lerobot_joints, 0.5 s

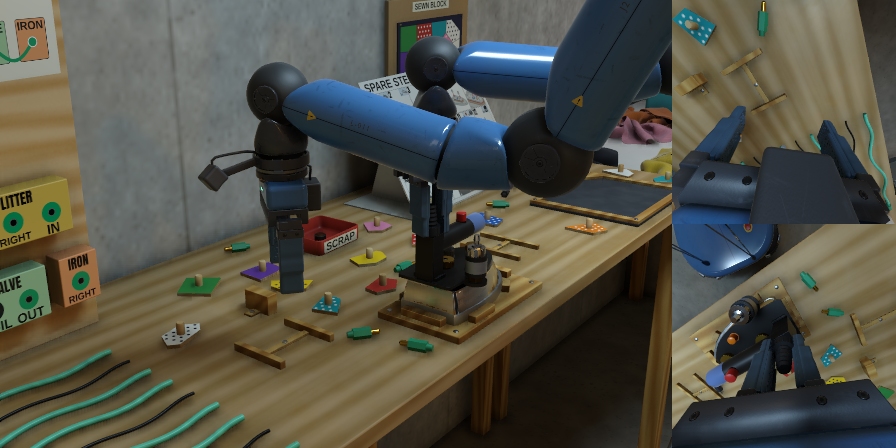R joints -49 37 59 0 -96 59, 454 213 155, 0 0 -100, 18 98 0, 24. L joints 29 19 87 0 -105 -147, 488 442 142, 0 0 -100, -88 48 0, 94. Torso joints 845. Base. Camera -308 1007 536, 73 -60 -33, -64 -77 -2
{"right_j1.pos": -48.9, "right_j2.pos": 37.3, "right_j3.pos": 58.5, "right_j4.pos": 0.2, "right_j5.pos": -96.0, "right_j6.pos": 59.1, "right_grip.pos": 26, "left_j1.pos": 29.0, "left_j2.pos": 18.5, "left_j3.pos": 86.8, "left_j4.pos": 0.0, "left_j5.pos": -105.4, "left_j6.pos": -147.4, "left_grip.pos": 100, "t1.pos": 845.0, "forward.pos": 0.0, "left.pos": 0.0, "turn_left.pos": 0.0}

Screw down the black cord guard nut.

{"right_j1.pos": -48.9, "right_j2.pos": 37.5, "right_j3.pos": 58.1, "right_j4.pos": 0.1, "right_j5.pos": -95.8, "right_j6.pos": 53.6, "right_grip.pos": 47, "left_j1.pos": 29.0, "left_j2.pos": 18.6, "left_j3.pos": 86.7, "left_j4.pos": 0.0, "left_j5.pos": -105.4, "left_j6.pos": -147.4, "left_grip.pos": 100, "t1.pos": 845.0, "forward.pos": 0.2, "left.pos": 0.1, "turn_left.pos": 0.0}
